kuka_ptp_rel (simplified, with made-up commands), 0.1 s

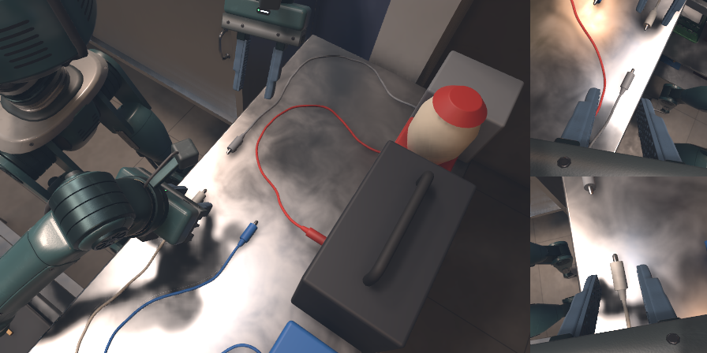R joints 51 41 -37 115 -94 94 -24, 425 -119 1051, 6 52 -85, 99 -12 0, 38. L joints 100 44 -83 108 -70 69 -17, 439 59 1136, 8 -53 -84, -99 -14 -1, 38. Torso joints 437. Camera 616 -280 1566, -19 43 -88, 89 45 3

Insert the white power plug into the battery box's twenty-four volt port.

R: PTP_REL {A1 -0.31, A2 -0.05, A3 -0.20, A4 0.04, A5 -0.33, A6 -0.29, A7 -0.08}
L: PTP_REL {A1 -0.02, A2 -0.01, A3 0.00, A4 -0.05, A5 0.01, A6 0.01, A7 -0.05}
